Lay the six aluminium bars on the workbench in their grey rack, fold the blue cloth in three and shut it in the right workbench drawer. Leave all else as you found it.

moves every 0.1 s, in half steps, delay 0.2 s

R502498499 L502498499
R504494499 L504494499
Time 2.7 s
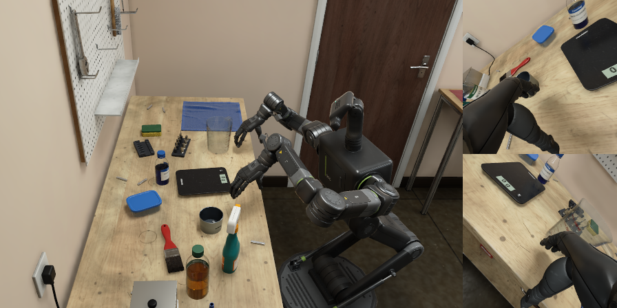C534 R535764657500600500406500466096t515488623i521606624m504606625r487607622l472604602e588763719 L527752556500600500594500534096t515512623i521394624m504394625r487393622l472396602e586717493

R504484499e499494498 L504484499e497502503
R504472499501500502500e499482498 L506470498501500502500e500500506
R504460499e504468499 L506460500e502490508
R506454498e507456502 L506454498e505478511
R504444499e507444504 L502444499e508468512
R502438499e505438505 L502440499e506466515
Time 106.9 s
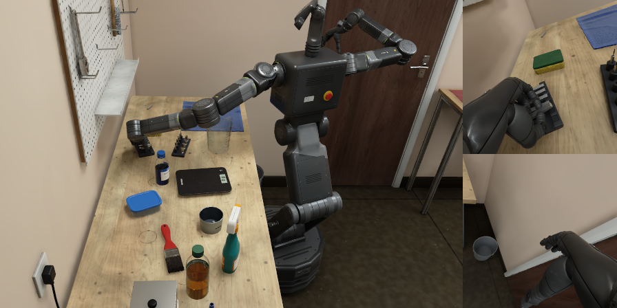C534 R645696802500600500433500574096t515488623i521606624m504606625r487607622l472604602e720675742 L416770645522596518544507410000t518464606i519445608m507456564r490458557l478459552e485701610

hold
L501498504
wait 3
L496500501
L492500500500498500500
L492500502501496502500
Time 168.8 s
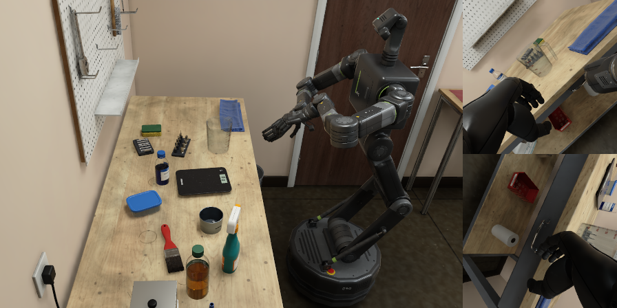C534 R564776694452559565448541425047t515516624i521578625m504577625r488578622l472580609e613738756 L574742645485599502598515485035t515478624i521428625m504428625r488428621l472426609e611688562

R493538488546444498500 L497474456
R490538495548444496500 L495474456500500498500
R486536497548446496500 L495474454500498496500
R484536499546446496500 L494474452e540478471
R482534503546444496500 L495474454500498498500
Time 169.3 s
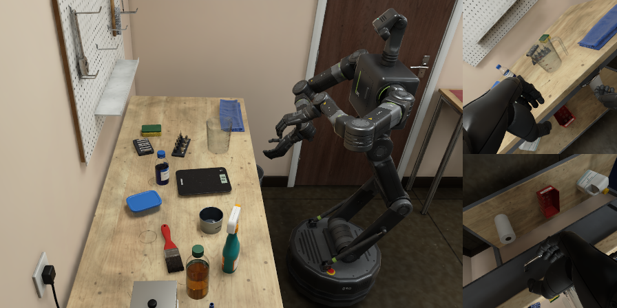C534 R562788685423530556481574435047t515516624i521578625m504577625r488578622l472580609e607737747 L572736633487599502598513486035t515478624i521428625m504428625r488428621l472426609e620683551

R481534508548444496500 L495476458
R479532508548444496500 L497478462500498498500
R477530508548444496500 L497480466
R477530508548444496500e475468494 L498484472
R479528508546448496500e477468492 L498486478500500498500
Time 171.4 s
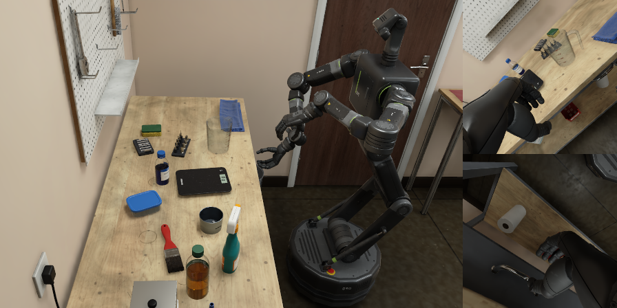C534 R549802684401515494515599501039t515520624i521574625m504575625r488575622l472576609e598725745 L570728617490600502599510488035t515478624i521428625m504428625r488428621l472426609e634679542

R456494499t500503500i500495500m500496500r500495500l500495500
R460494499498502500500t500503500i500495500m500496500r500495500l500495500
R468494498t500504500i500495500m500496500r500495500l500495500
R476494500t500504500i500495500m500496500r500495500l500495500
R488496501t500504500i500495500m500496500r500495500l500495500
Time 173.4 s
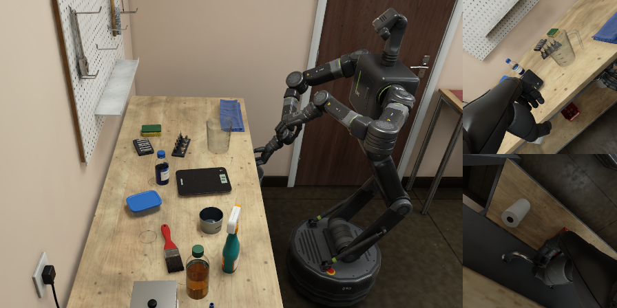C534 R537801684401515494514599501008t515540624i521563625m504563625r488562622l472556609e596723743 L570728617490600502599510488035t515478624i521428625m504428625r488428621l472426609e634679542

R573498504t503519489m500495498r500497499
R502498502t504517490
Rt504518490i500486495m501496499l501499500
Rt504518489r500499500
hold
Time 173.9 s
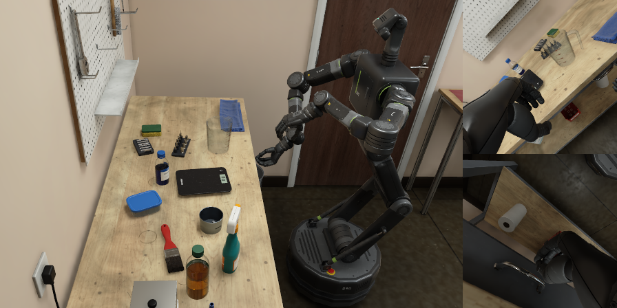C534 R547801684401515494515599501000t515553619i520560624m504557623r488557620l472560609e598725745 L570728617490600502599510488035t515478624i521428625m504428625r488428621l472426609e634679542

Rt504518489m500495498
Rt499486505i499504501m499503502r500503502
Rt499488505i499499502m499499502r500498502l500495500
Rr500497501
Ri500496501m500496501r500495500l500495500
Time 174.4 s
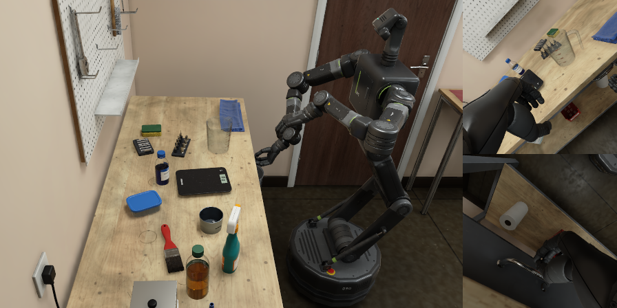C534 R544801684401515494515599501000t515553620i522560624m504557623r487557621l473559609e597725745 L570728617490600502599510488035t515478624i521428625m504428625r488428621l472426609e634679542

Rt500494500m500501500r500502500l500502500
Rt500488500i500504499m500507500r500509500l500508500
Rt501484501i500510499m500513500r500510499l499515500
Rt501482501i500515499m500515500r500513500l500514500
Rt500486500i500513500m500513500r500511500l499514500
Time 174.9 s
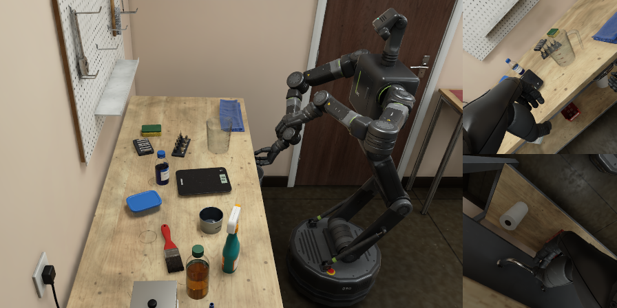C534 R544801684401515494515599501010t515535624i521560626m504560625r487560622l473560609e597725745 L570728617490600502599510488035t515478624i521428625m504428625r488428621l472426609e634679542

Rr500511500l501510500
hold
Rt500499500
hold
hold
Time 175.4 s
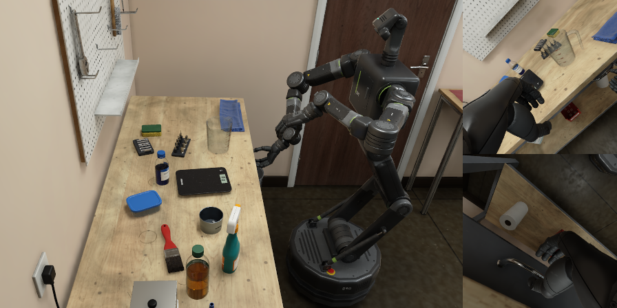C534 R544801684401515494515599501041t515519624i521575625m504575625r487575621l473577609e597725745 L570728617490600502599510488035t515478624i521428625m504428625r488428621l472426609e634679542

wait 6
R500498502
R494498500
R486498501
R478498500
R472498500
R470496498
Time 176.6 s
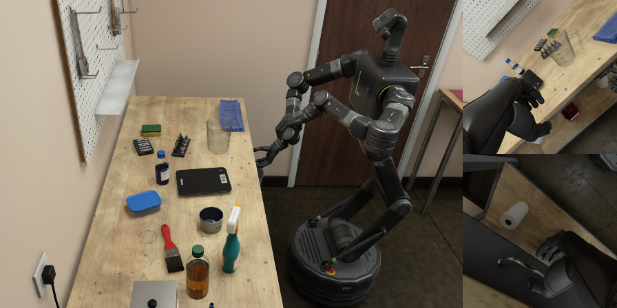C534 R542801684401515494515599501041t515519624i521575625m504575625r487576621l473578609e597724744 L570728617490600502599510488035t515478624i521428625m504428625r488428621l472426609e634679542

R470496498500498500500
R474498500
R480498500
R490498501
hold
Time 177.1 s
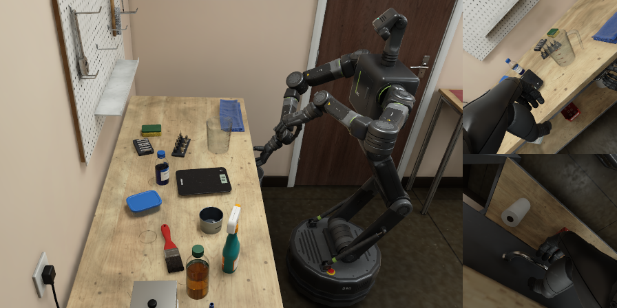C534 R534801683401515494515599501041t515519624i521575625m504575625r487576621l473578609e596723742 L570728617490600502599510488035t515478624i521428625m504428625r488428621l472426609e634679542

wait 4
R500498504
hold
hold
R502498502
hold
Rt500502500i500498500m500498500r500499500l500499500
Rt500505500i500495500m500495500r500496500l500496500
Rt500505500i500495500
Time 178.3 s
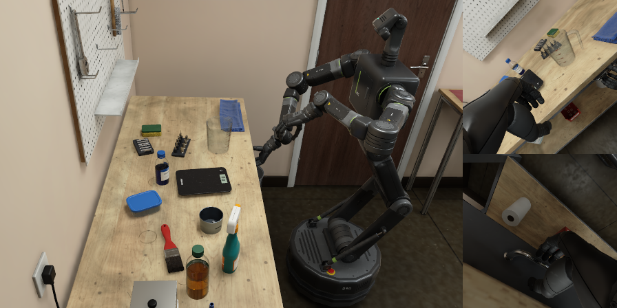C534 R533801683401515494515599501041t515519624i521574625m504575625r487576621l473577609e596723741 L570728617490600502599510488035t515478624i521428625m504428625r488428621l472426609e634679542

Rt500504500i500495500m500495500r500495500l500496500
Rt500504500i500495500m500495500r500496500l500496500
Ri500495500m500495500r500496500l500496500
Rt500504500i500495500m500495500r500496500l500496500
Rt500504500i500495500m500495500r500496500l500495500
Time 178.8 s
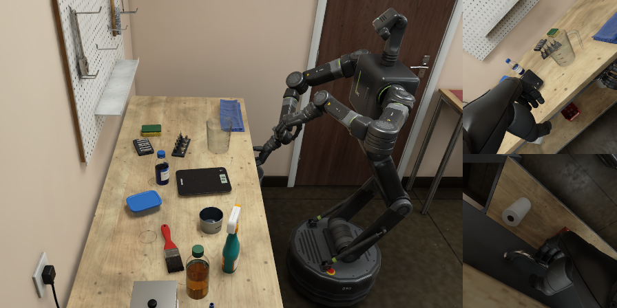C534 R533801683401515494515599501026t515525624i521566626m504566625r487569621l473571609e596723741 L570728617490600502599510488035t515478624i521428625m504428625r488428621l472426609e634679542

Rt500504500i500494500m500495500r500496500l500495500
Rt500504500i500494500m500495500r500496500l500495500
Rt500504500i500494500m500495500r500496500l500495500
Rt500504500i500494500m500495500r500496500l500494500
Rt500504500i500499500m500494500r500496500l500494500
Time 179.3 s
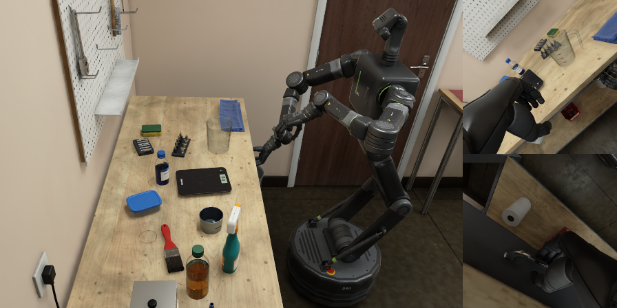C534 R533801683401515494515599501013t515531624i521559626m504560625r487563621l473564609e596723741 L570728617490600502599510488035t515478624i521428625m504428625r488428621l472426609e634679542

Rt500504500m500494500r500496500l500494500
Rt500504500i500500499m500495500r500498500l500500499
Rt500505500m500499499r500501500
Rt500505500
Rt500505500
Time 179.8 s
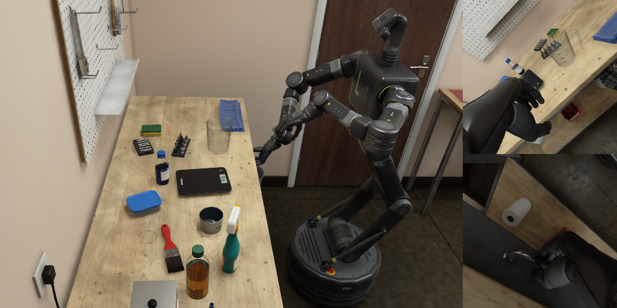C534 R533801683401515494515599501003t515537624i521558626m503553626r487560622l472560609e596723741 L570728617490600502599510488035t515478624i521428625m504428625r488428621l472426609e634679542

Ri500498499m501499499r500499500l501500500
Rt501513495i499491497m501495498r500498499
Rt503526486i499484493m501491496r501496499l500499500
Rt506536476i498477489m501487494r501494498l500498500
Rm501488494
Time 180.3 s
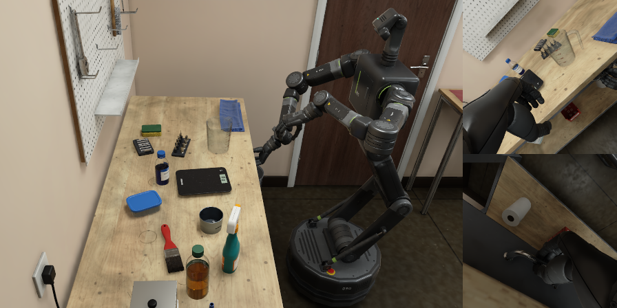C534 R533801683401515494515599501000t516546623i521556625m504552625r487560621l473562609e596723741 L570728617490600502599510488035t515478624i521428625m504428625r488428621l472426609e634679542

Rt505532478i498478489r500495498l500496499
Rt504531479
Rl500495499
Rt504531480l501496499
hold
hold
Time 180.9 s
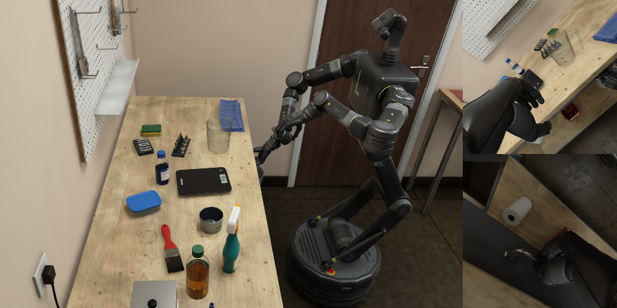C534 R533801683401514493514599502000t516548621i520555624m507549624r487558621l473562609e596723741 L570728617490600502599510488035t515478624i521428625m504428625r488428621l472426609e634679542

R510500503t505533478l500498500
R516500503
R524500504
R530500504
R536500503
R540500503l500497499
R544500505
R542500505
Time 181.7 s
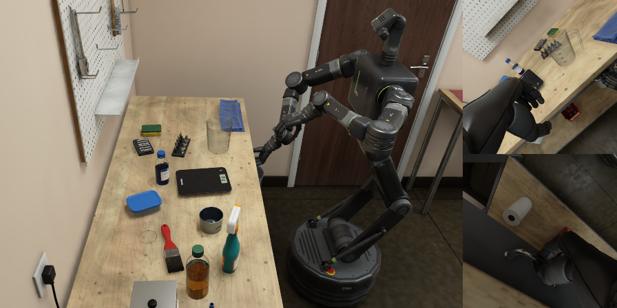C534 R534801683401514494514599502000t516548621i520555624m507550624r487558621l472562609e596724742 L569729617490600502599510488035t515478624i521428625m504428625r488428621l472426609e634679542

R540500503
R540500503
R550500504
R569500505
R589500507
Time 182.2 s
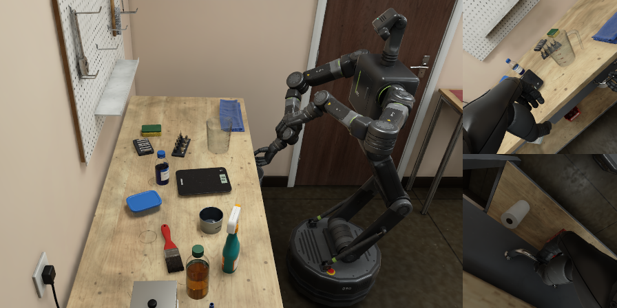C534 R541801684401514494514599502000t516548621i520555624m507550624r487558621l472562609e597725744 L570728617490599502599510488035t515478624i521428625m504428625r488428621l472426609e634679542

R605500508
R609500508
R601500506
R579500504
R546500502l500498500
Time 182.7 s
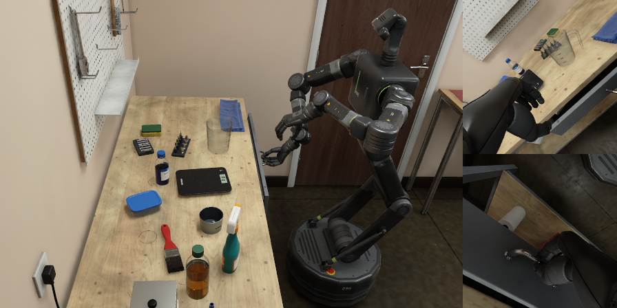C534 R559801685401514494514599502000t516548621i520555624m507549624r487558621l472562609e601728749 L570728617490600502599510488035t515478624i521428625m504428625r488428621l472426609e634679542

hold
hold
hold
hold
B495500500
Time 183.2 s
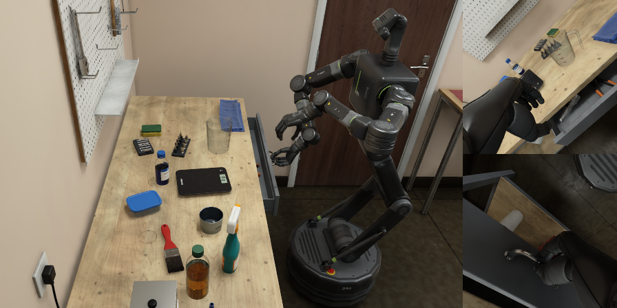C534 R568801686401514494514599502000t516548621i520555624m507549624r487558621l472563609e603731750 L570728617490600502599510488035t515478624i521428625m504428625r488428621l472426609e634679542

B485500500
B472500500
B460501500
B451501500
B445501500
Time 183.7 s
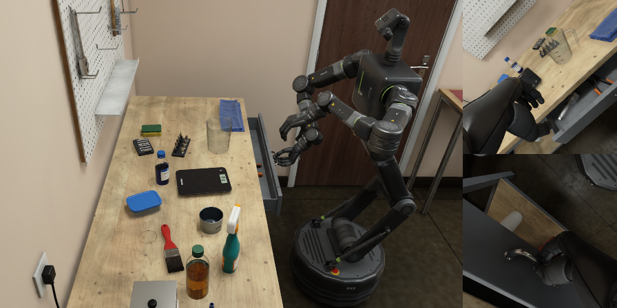C534 R574801686401514494514599501000t517548621i520555624m507549624r487558621l472562609e609730750 L577729618491600502599509488035t515478624i521428625m504428625r488428621l472426609e641679542

Rl500497500 B440500499
B440500499
B441501500
Rl501496499 B447501500
B453500500
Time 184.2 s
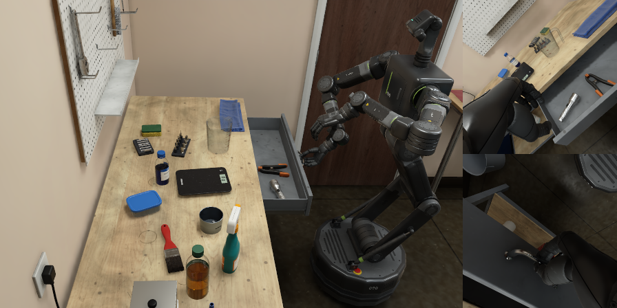C534 R611801689401514494514599501000t517548621i520555624m507549624r487558621l472563610e646731753 L613728620490599502599510488035t515478624i521428625m504428625r488428621l472426609e677679545

B462500500
Rl500497499 B474500500
B487500500
hold
Rl500497500
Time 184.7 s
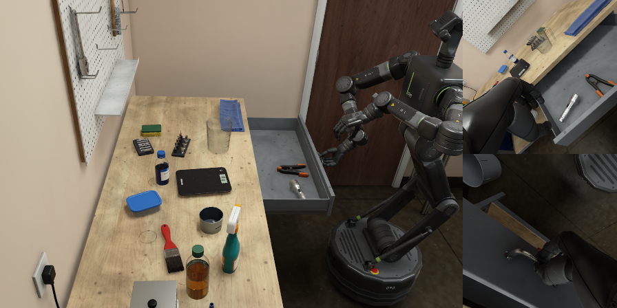C534 R630801690401514494514599502000t517548621i520555624m507549624r487558621l473563609e663731754 L632728622490599502599510487035t515478624i521428625m504428625r488428621l472426609e694679546

hold
hold
hold
Rl500496499
hold
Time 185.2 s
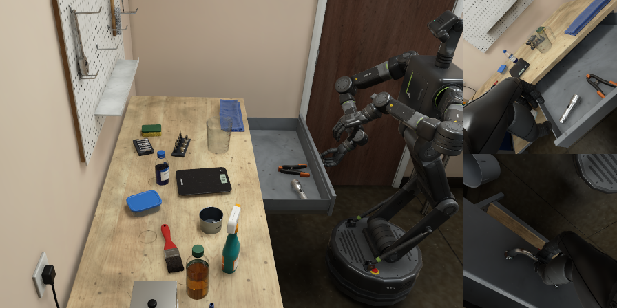C534 R629801690401515494515599501000t516548621i520556625m507549624r488554620l472563610e664731754 L630728621490600502599510487035t515478624i521428625m504428625r488428621l472426609e694679546

hold
R502498502500500500500t504531480
Rt502519489i500487494m498498497r500503501l500500499
R504498502t500494500i501503499m497512501r500510502l500505500
Rt499475503i501514500m499520502r500516502l499508500
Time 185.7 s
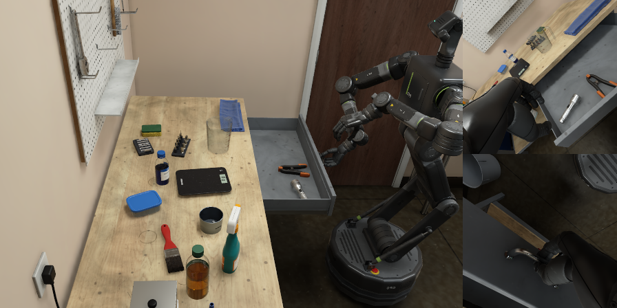C534 R629801690401515494515599502000t516548621i520556625m507549624r488554620l472562609e664731754 L630728621490600502599510488035t515478624i521428625m504428625r488428621l472426609e695679546

Rt499474504i500515501m499515502r500514501l500510500
R504498502m500512501
R504498502
R506498502i500501500
R508498503
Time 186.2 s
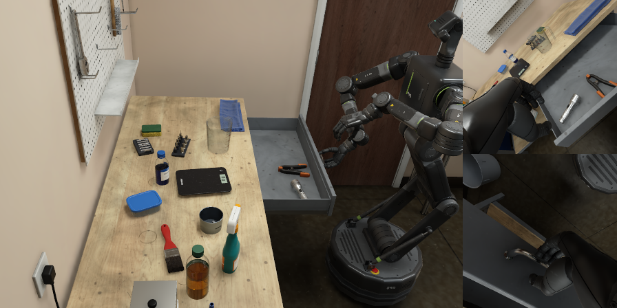C534 R630801690401515494515599501031t515524624i521571625m504569625r488572622l472573609e664731754 L631728621490600502599510488035t515478624i521428625m504428625r488428621l472426609e695679546

R514498503
R535494505
R553488508498502500500
R555478512488514501500
R545468513476528502500
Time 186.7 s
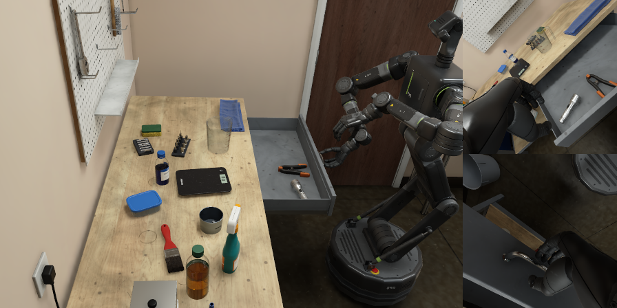C534 R636800691401515494515599501034t515522624i521571625m504571626r488572622l472574609e666732755 L631728621490600502599510488035t515478624i521428625m504428625r488428621l472426609e695679546

R529466512466540503500
R517468509460546503500
R511470507456550503500
R509468507456550503500
R507466510456550503500e519514507
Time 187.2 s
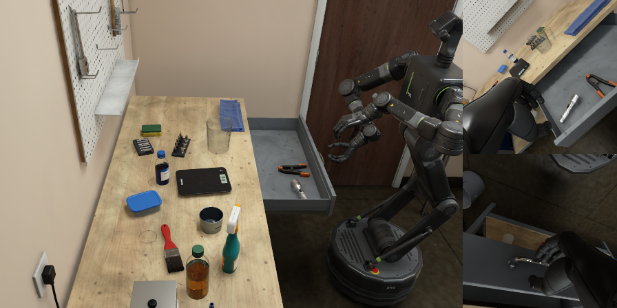C534 R643793694403515519510596473034t515522624i521571625m504571626r488572622l472574609e671736758 L631728621490600502599510488035t515478624i521428625m504428625r488428621l472426609e695679546

R503466510456550503500
R501466510456550503500
R499466508456552503500
R497464510456552503500
R495464510456550503500
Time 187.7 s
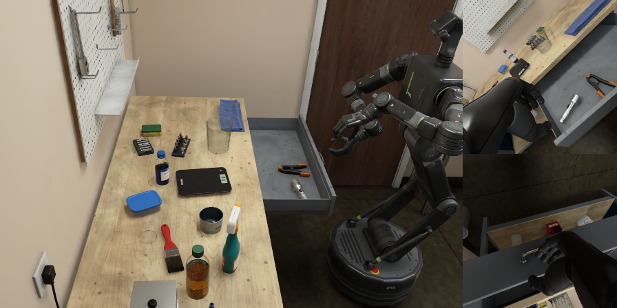C534 R645785697421529554485576437034t515522624i521571625m504571626r488572622l472574609e677741760 L631728621490600502599510488035t515478624i521428625m504428625r488428621l472426609e695679546

R491464513456550503500
R487460513456550501500
R476438524458546499500
R463412535458540497500e490474531
R455396542460536495500
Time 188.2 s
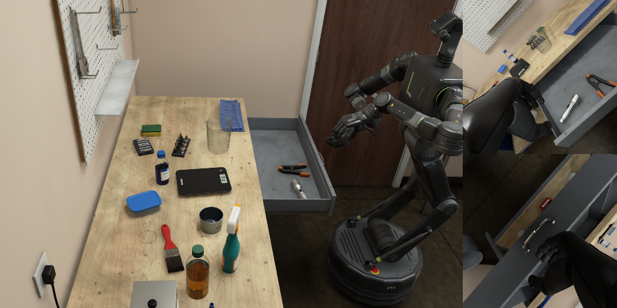C534 R643777700445550567456551426034t515522624i521571625m504571626r488572622l472574609e681744762 L631728621490600502599510488035t515478624i521428625m504428625r488428621l472426609e695679546

R451392544460536495500
R451392544460536495500
R449390546460538495500
R451392546460536495500
R451392546460536495500e477462516
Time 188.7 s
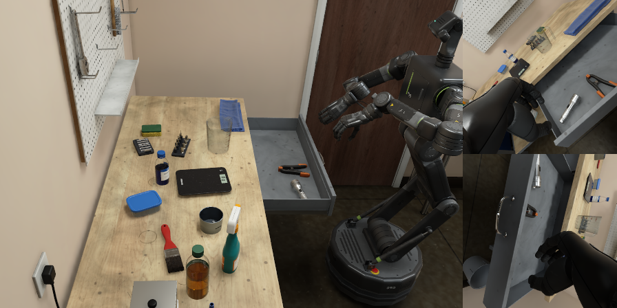C534 R631750711471577557432525431034t515522624i521571625m504571626r488572622l472574609e677735770 L631728621490600502599510488035t515478624i521428625m504428625r488428621l472426609e695679546

R453394546460536495500e472442528
R452392548459538493500e471420542
R452392548459536493500e478408550
R454392548458536495500e488404551
R456396548460536495500e496412546
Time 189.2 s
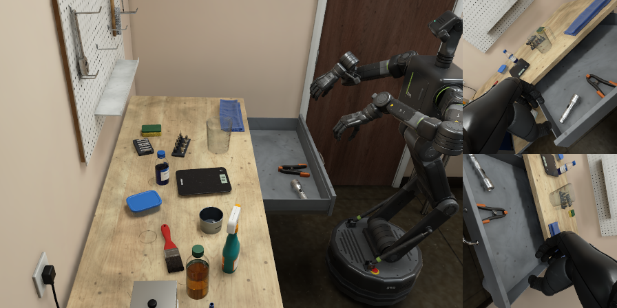C534 R621727720489593535415509448034t515522624i521571625m504571626r488572622l472574609e672724775 L631728621490600502599510488035t515478624i521428625m504428625r488428621l472426609e695679546

R459400545460536495500e494432527
R463412539465530495500e493456513
R472432530472524496500e494468506
R485460517484514499500e498478506
hold
